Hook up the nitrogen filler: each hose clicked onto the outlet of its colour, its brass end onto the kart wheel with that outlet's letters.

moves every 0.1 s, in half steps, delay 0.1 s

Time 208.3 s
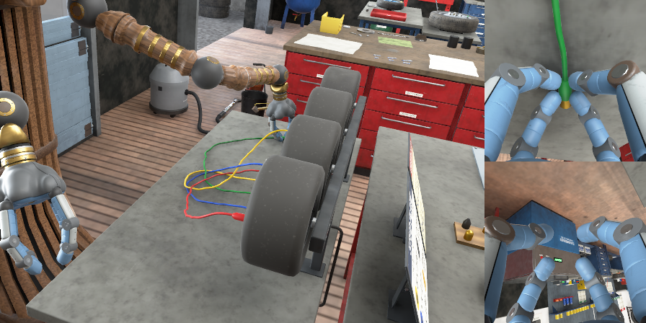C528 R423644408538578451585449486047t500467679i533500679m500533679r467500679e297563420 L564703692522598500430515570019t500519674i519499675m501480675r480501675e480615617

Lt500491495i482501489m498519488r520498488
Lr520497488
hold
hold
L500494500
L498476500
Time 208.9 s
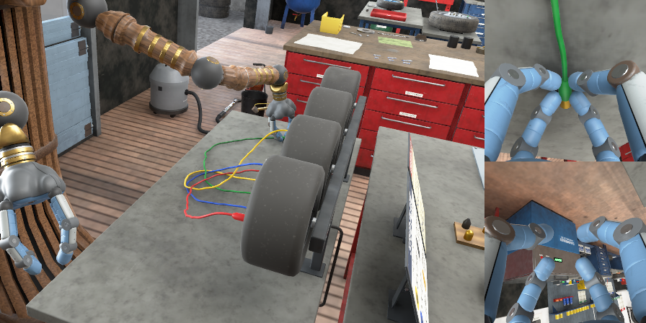C528 R423644408538578451585449486047t500467679i533500679m500533679r467500679e297563420 L564703692522598500430516570018t500519674i519499674m502481675r480501676e480615617

L498450502501502496500t500494497i486502492m496515492r517496490e503478482
L494430501504504491500t500497499i490503495m494509495r513496493e502472466
L486416500507506485500t500496498i489503494m494510494r514496491e495474448
L478410500510510479500t500493497i486503493m494512493r517496490e489480439
L470408499510512479500t500491495i484502490m493515491r520496488e485484438
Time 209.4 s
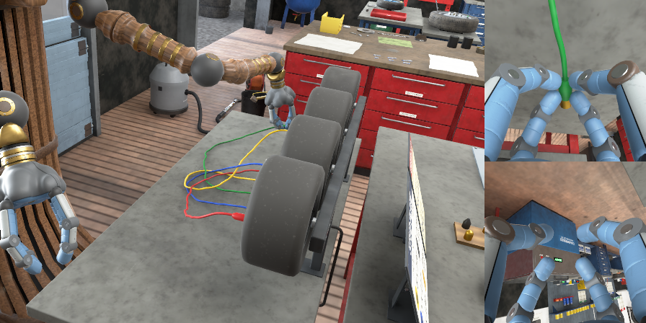C528 R423644408538578451585449486047t500467679i533500679m500533679r467500679e297563420 L563686692531595503435519573017t500519675i519499675m503482675r480501676e479610609

L462410499509514481500i482503489m493516490r521495487e487482447
L454416498508516487500t500491495e489482457
L448420495507516495500i483503490e492480466
L454420486504516503500m492516491e498472477
L470426472498518510500e503462484
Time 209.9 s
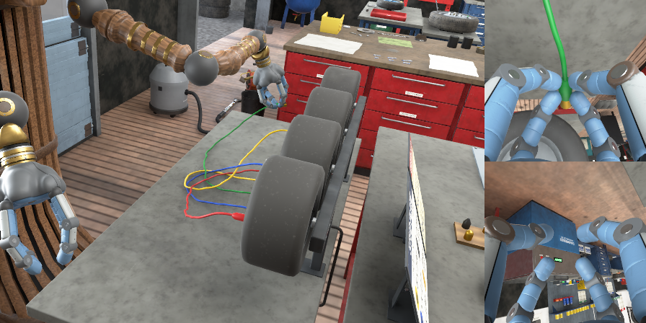C528 R423644408538578451585449486047t500467679i533500679m500533679r467500679e297563420 L550660689543590504450520584017t500519674i519499675m503482675r480501676e476603593

L512448457495518515500i483504490e510464502
L550474446494518521500e515466517
L568492451492516523500m491516490
L568498461492512521500
L559504474493508515500
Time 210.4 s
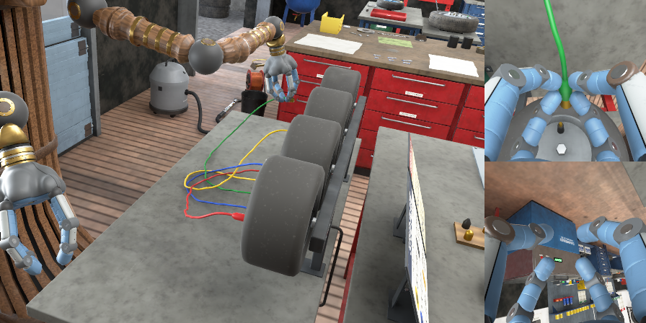C528 R423644408538578451585449486047t500467679i533500679m500533679r467500679e297563420 L560653677528596495459517590017t500519674i518499675m502482675r480501676e479595596

L550502481494506509500t500493496i486505492m490513492r520494488
L539502487t500491495i483505490m489515490r522494486e511488528
L528504491t500493496i487505492m489512492r519494488e505492515
L513502496t500492495i485505491m489514491r521493487
L502500500t501493496i487505492m489512492r519493488
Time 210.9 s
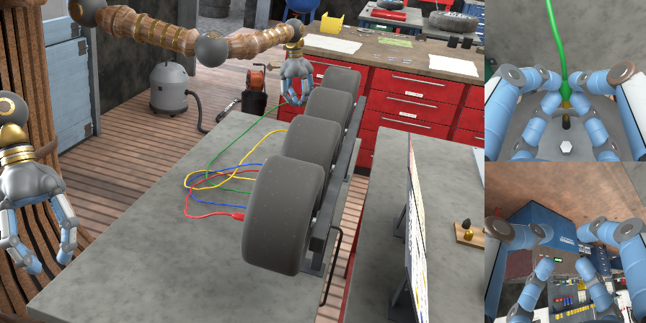C528 R423644408538578451585449486047t500467679i533500679m500533679r467500679e297563420 L571654672521597491461517591017t500519674i518499675m502482675r480501676e482592605

Lt501496498i492506496m488508496r516493491
Lm488508495
hold
L506500501t501496497r516493490
L515500497500502500500
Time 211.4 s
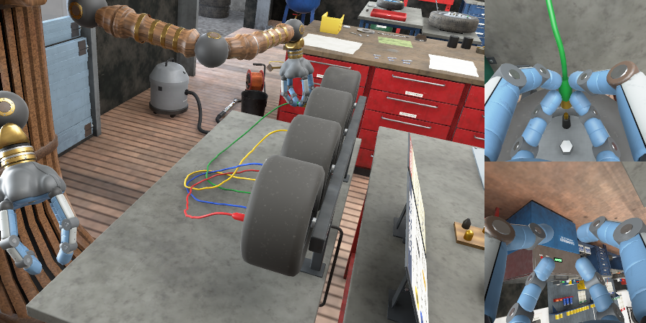C528 R423644408538578451585449486047t500467679i533500679m500533679r467500679e297563420 L571654672522597491461517591018t500519675i519500675m502482675r480501676e482592605

L519498495500504500500t501495497
L519498497500504500500t501495498
L515500497t501495498
L513500496
L511498498t501495497r516492490
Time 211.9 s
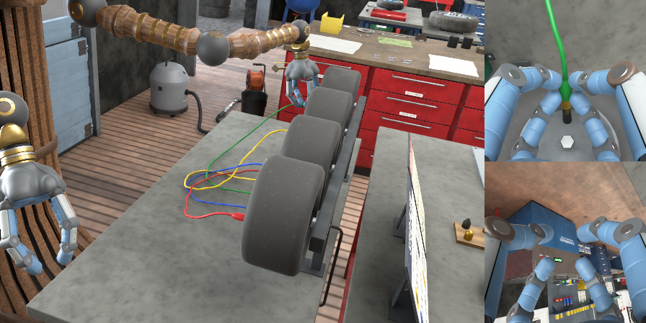C528 R423644408538578451585449486047t500467679i533500679m500533679r467500679e297563420 L576654670521597491463517591018t500519675i519500675m502482675r480501676e483592608

L511498498t501495497
hold
L502498502t501495497i490506495r517492490
Lt501493496i488505493m488512493r519493488
Lt501491495i485505491m488514491r522493486
Lt501489493i483505489m488517489r525493483
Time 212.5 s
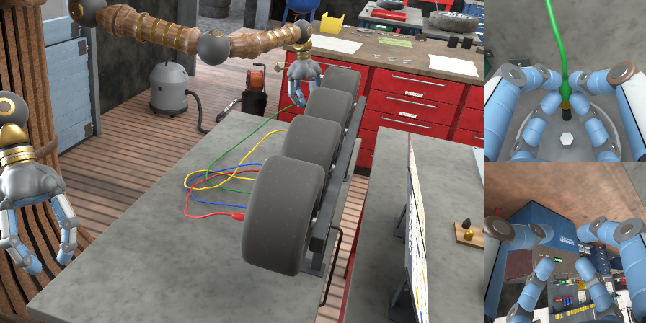C528 R423644408538578451585449486047t500467679i533500679m500533679r467500679e297563420 L578654670521597491463517591018t500519675i519500675m502482675r480501676e484591609

L504500501t501480486i470504478m489530478r537493471
L506500499t501478484i466504474m489534473r541494466
L511500498t501478485
L513498496t501479485i467505475m488534473
L513500496t501478485m487534473r541494465
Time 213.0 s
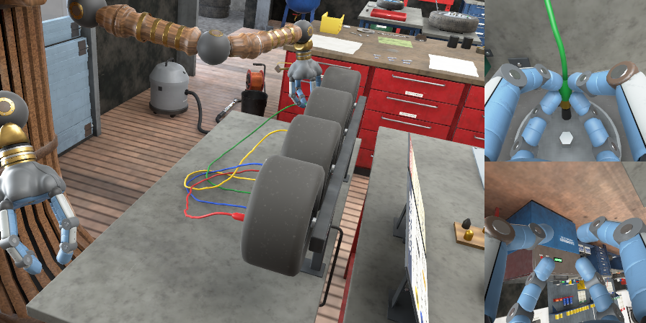C528 R423644408538578451585449486047t500467679i533500679m500533679r467500679e297563420 L579654670521597491463516591016t500518674i518500674m503483675r480501676e484591610

L515500495t501478485
L518500493
L519500493i465499473m496534472r537499471
L520498491
hold
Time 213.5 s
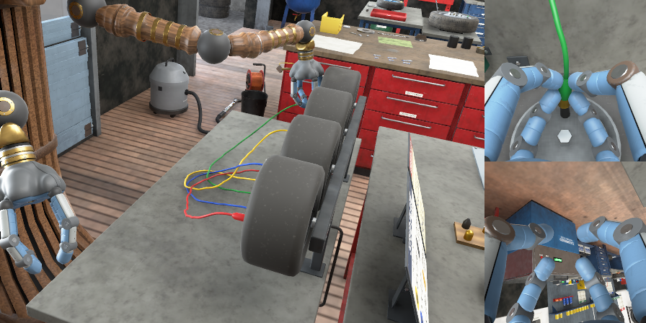C528 R423644408539578451585449486047t500467679i533500679m500533679r467500679e298563420 L581654669520598491463516591015t500519674i519501675m505484674r482501675e484591612

hold
L507500495
L500500498e497496491
L496500499e499492492
L494500497e499500494
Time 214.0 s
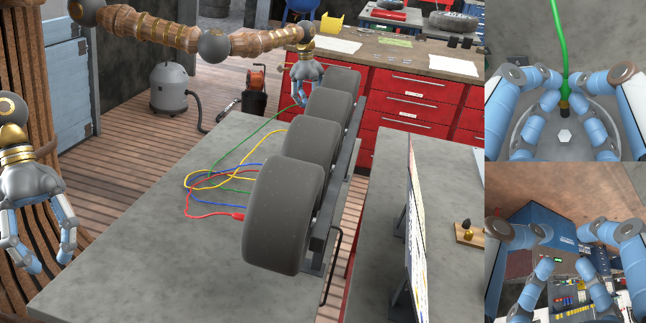C528 R423644408538578451585449486047t500467679i533500679m500533679r467500679e297563420 L581654669521597491463516591013t500518674i518501674m507486673r481501676e484590610

L496500497m493531474r538499469
hold
Lt500479486i466502474m491530476
hold
Lt500481488i468502477m495527479r536500472
Lt500491495i485501491m496513492r518500489
Lt500501500i499500500m500499500r499500500
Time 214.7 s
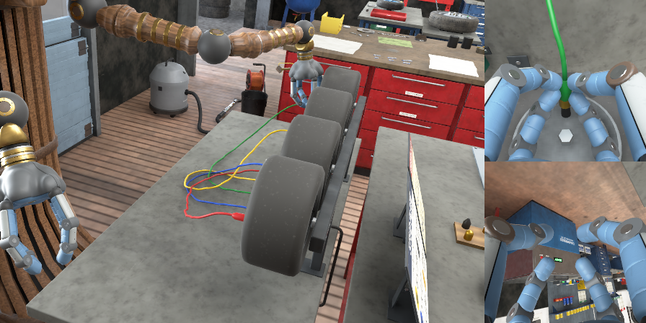C528 R423644408538578451585449486047t500467679i533500679m500533679r467500679e297563420 L580654669522597491463517591010t500517673i518499674m509487672r481501676e484590610

Li501500500
L500500500t500502500i501500500m500498500r498500500
Lt500501499i501500499m500498500r498499500
Lt500503499i503500499m500496500r496499500
Lt500510502i510501502m496488503r488498502
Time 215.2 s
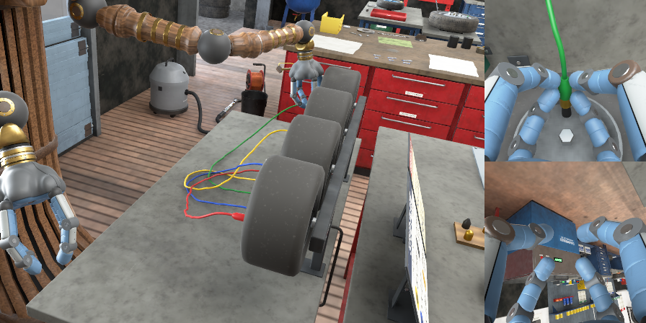C528 R423644408538578451585449486047t500467679i533500679m500533679r467500679e297563420 L580654669522597491463517591016t500521674i521499675m509485673r479502676e484590610

Lt500512504i513501504m494485505r486498503
Lt500509504i510501504m494487505r490499502
Lm496491504r493500502
Lm497495502r494500502
Lt500501501
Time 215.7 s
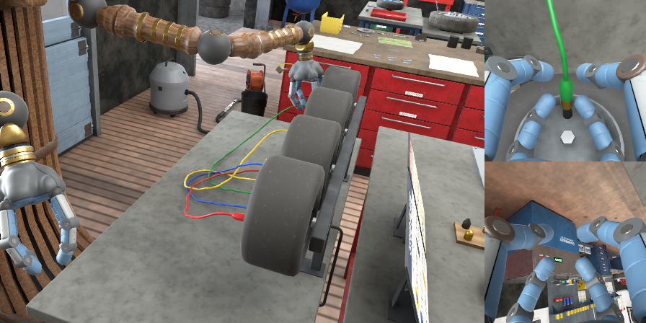C528 R423644408538578451585449486047t500467679i533500679m500533679r467500679e297563420 L580654669522597491463517591045t500533678i533500678m502468678r468500678e484591610

Lr495499501
Lr495499501
hold
L493484507
L484468509r495500501
L471456513503498492500
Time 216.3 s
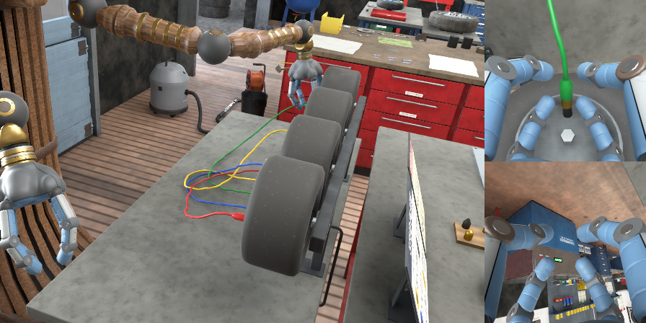C528 R423644408538578451585449486047t500467679i533500679m500533679r467500679e297563420 L578651669522597491463517591047t500533679i533500678m500467679r465500679e484590608

L459452515509496481500r498500500
L449460515513492474500r502500499e470510417
L442468518513490472500r504500499
L437476521513490470500
L435484525513490470500
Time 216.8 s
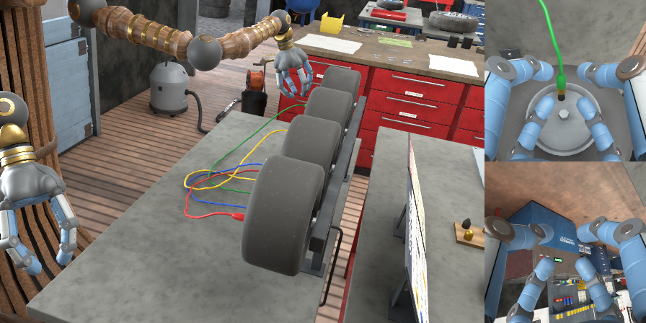C528 R423644408538578451585449486047t500467679i533500679m500533679r467500679e297563420 L566641674545589503461517591047t500533679i533500678m500467679r465500679e475594588

L429490532513488472500e458540440
L424490539513486472500e460540450
L419490546512486478500e468536464
L414490552509486483500e478528478
L417490554504486491500e491518494
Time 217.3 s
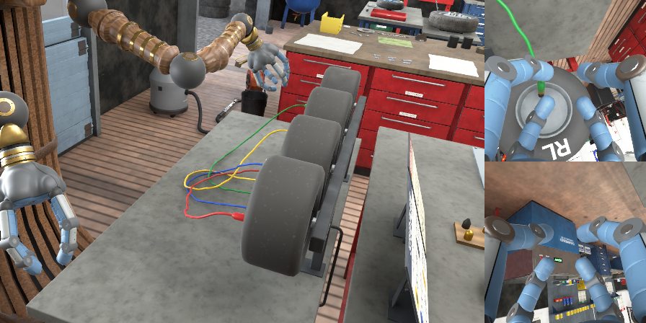C528 R423644408538578451585449486047t500467679i533500679m500533679r467500679e297563420 L545637685564575519454517587047t500533679i533500678m500467679r466500679e466603576

L423492553500488498500e504508511
L435494547499492504500e511498516
L446494541499494508500e517488521
L458494533499496508500
L464494528
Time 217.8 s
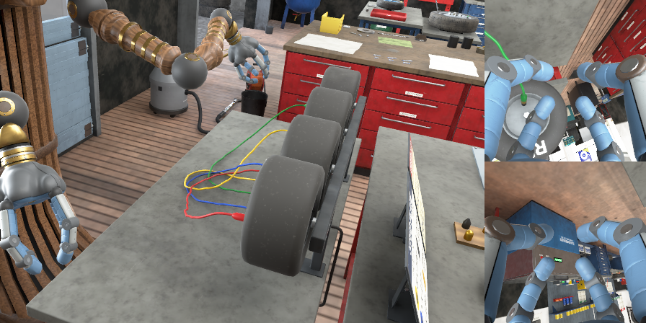C528 R423644408538578451585449486047t500467679i533500679m500533679r467500679e297563420 L528635697560576524447516584047t500533679i533500678m500467679r466500679e469603580

L478496518500498502500
L490500508
hold
hold
hold
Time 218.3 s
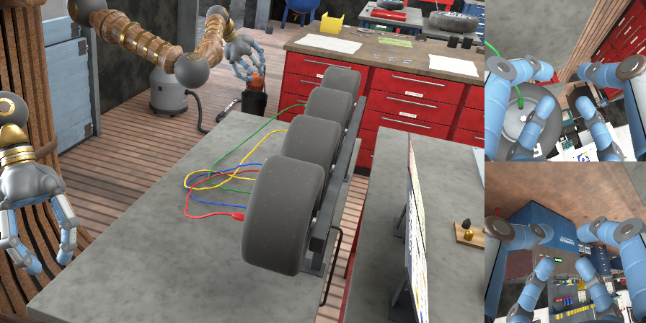C528 R423644408538578451585449486047t500467679i533500679m500533679r467500679e297563420 L526635699560577524447516583047t500533679i533500678m500467679r466500679e470603582

hold
hold
hold
hold
hold
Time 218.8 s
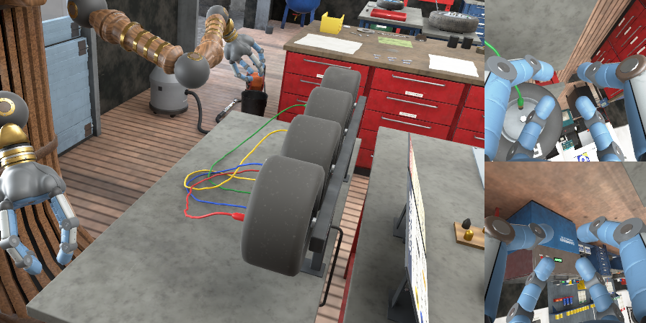C528 R423644408538578451585449486047t500467679i533500679m500533679r467500679e297563420 L526635699560577524447515583047t500533679i533500678m500467679r466500679e470603582

done
